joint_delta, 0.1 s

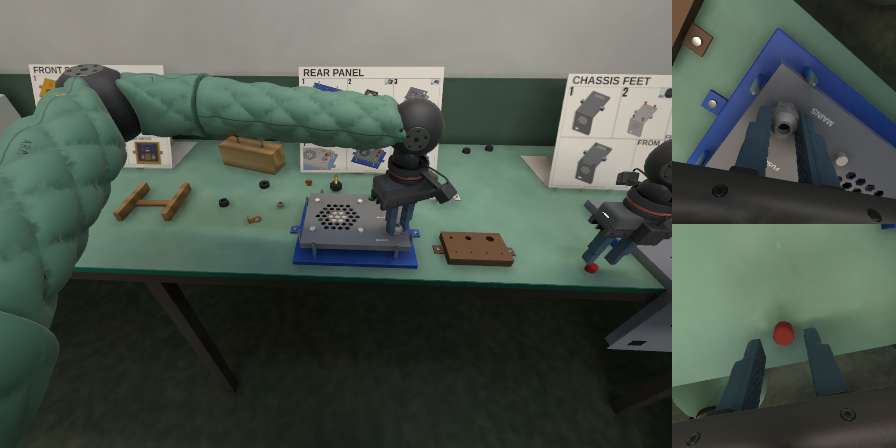R joints 107 88 -107 126 -90 90 -142, 549 -508 41, 0 0 -100, 0 -100 0, 34. L joints 97 21 -93 117 95 -86 -61, 585 -103 74, 0 -1 -100, -41 91 -1, 21. Torso joints 478. Base. Head 3 41. Camera 144 -1 465, 75 4 -66, 5 -100 0

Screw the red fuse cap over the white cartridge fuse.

R499500499500499498500500 L489500508499495490232479 T502 B500500500 E501500
